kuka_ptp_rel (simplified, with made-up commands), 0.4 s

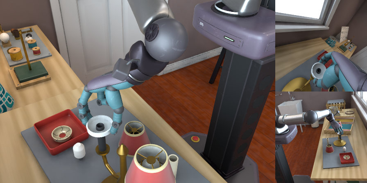R joints 20 80 78 98 63 -95 -38, 588 151 198, 22 13 -97, 52 -85 1, 54, tips 16 10 124, 23 79 126, 6 79 125, -10 42 59, -21 41 53. Torso joints 778. Base. Camera 732 566 608, -40 -69 -60, -87 50 0

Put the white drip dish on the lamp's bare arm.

PTP_REL {A1 -1.24, A2 3.77, A3 -4.41, A4 -1.18, A5 -3.65, A6 2.83, A7 2.76}
GRIP(38.9)
SET_thumb({thumb_x -1.6, thumb_y -0.1, thumb_z 0.5})
SET_torso({t1 -1.0})
